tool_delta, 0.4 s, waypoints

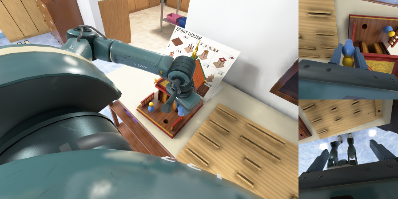R 375 175 29, 0 100 0, 66 0 -75, 110. L 127 432 334, 20 97 15, -60 0 80, 31. Base. Head 49 49. Camera 629, 0 75 66, 100 0 0

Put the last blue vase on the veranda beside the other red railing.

R500500500 L536542534500501500469 B500500500
